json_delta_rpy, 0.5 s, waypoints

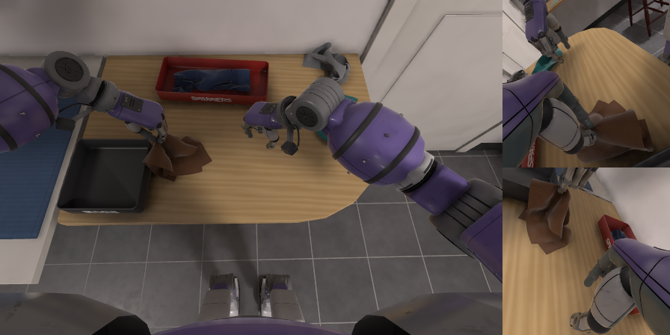R 404 -21 104, 0 -1 -100, 57 82 -1, 26, tips 15 18 124, 15 75 126, 6 43 74, -10 40 66. L 405 234 107, -1 0 -100, 0 100 0, 0, tips 15 -38 123, 18 -53 124, 7 -45 62, -10 -43 56. Base. Head 0 66. Camera 89 0 639, 41 0 -91, 0 -100 0

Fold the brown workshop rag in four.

{"right": {"position": {"x": -7.7, "y": 51.2, "z": -12.7}, "rotation": {"roll": 0.0, "pitch": 0.2, "yaw": -1.5}, "thumb": {"thumb_x": 0.0, "thumb_y": 0.6, "thumb_z": -0.1}, "index": {"index_x": -0.5, "index_y": -0.9, "index_z": -0.1}, "middle": {"middle_x": -0.1, "middle_y": 0.3, "middle_z": -0.2}, "ring": {"ring_x": 0.0, "ring_y": 0.0, "ring_z": 0.1}}, "left": {"position": {"x": 24.6, "y": 17.3, "z": -31.4}, "rotation": {"roll": 0.2, "pitch": -0.1, "yaw": 0.0}, "thumb": {"thumb_x": 1.1, "thumb_y": -11.7, "thumb_z": -4.0}, "index": {"index_x": 1.1, "index_y": 8.7, "index_z": -3.5}, "middle": {"middle_x": 0.0, "middle_y": 0.0, "middle_z": -0.1}, "ring": {"ring_x": 0.0, "ring_y": 0.0, "ring_z": -0.1}}, "base": {"forward": 0.0, "left": 0.1, "turn_left": 0.0}, "head": {"pan": 0.0, "tilt": -0.1}}
